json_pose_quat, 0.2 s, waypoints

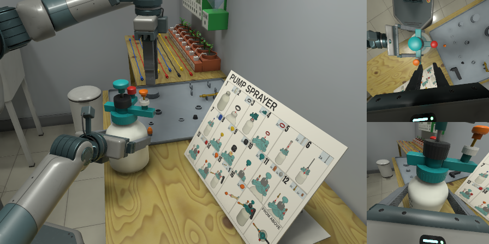R 457 188 93, 2 91 -42, 100 -2 0, 117. L 529 228 274, -1 0 -100, -20 98 0, 35. Base. Camera 836 -485 593, -25 82 -51, 96 29 0
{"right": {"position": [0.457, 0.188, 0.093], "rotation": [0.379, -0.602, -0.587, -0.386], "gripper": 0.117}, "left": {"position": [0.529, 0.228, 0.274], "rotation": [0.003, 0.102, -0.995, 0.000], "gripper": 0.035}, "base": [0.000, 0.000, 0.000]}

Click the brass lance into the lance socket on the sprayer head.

{"right": {"position": [0.457, 0.189, 0.093], "rotation": [0.379, -0.603, -0.587, -0.385], "gripper": 0.107}, "left": {"position": [0.546, 0.305, 0.250], "rotation": [-0.001, 0.376, -0.927, 0.000]}}
